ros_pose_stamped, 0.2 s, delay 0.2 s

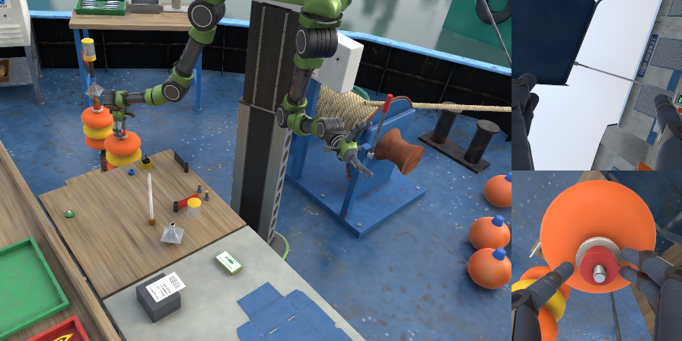R 100 -685 867, 0 0 -100, 93 36 0, 52, tips 0 -35 146, 12 34 146, -12 34 147. L 403 522 1431, 59 55 59, 43 40 -81, 126, tips 0 75 145, 12 -74 147, -12 -74 147. Base. Camera 1544 608 2178, -73 -28 -63, -42 90 10
right_pose: {position: {x: 0.1001, y: -0.6855, z: 0.8670}, orientation: {x: 0.567, y: 0.824, z: -0.001, w: 0.000}}
right_gripper: {position: 0.0517}
right_thumb: {thumb_x: 0.0000, thumb_y: -0.0346, thumb_z: 0.1456}
right_index: {index_x: 0.0115, index_y: 0.0343, index_z: 0.1464}
right_middle: {middle_x: -0.0115, middle_y: 0.0341, middle_z: 0.1469}
left_pose: {position: {x: 0.4025, y: 0.5224, z: 1.4312}, orientation: {x: -0.417, y: 0.182, z: -0.354, w: 0.817}}
left_gripper: {position: 0.1261}
left_thumb: {thumb_x: 0.0000, thumb_y: 0.0752, thumb_z: 0.1454}
left_index: {index_x: 0.0115, index_y: -0.0741, index_z: 0.1465}
left_middle: {middle_x: -0.0115, middle_y: -0.0741, middle_z: 0.1465}
base: {forward: 0.0000, left: 0.0000, turn_left: 0.000}

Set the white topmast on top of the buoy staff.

right_pose: {position: {x: 0.1003, y: -0.6856, z: 0.8906}, orientation: {x: 0.567, y: 0.824, z: -0.001, w: 0.000}}
right_thumb: {thumb_x: 0.0000, thumb_y: -0.0349, thumb_z: 0.1456}
right_index: {index_x: 0.0115, index_y: 0.0348, index_z: 0.1464}
right_middle: {middle_x: -0.0115, middle_y: 0.0344, middle_z: 0.1470}
left_pose: {position: {x: 0.4026, y: 0.5225, z: 1.4312}, orientation: {x: -0.418, y: 0.181, z: -0.354, w: 0.817}}
base: {forward: -0.0002, left: 0.0000, turn_left: 0.000}
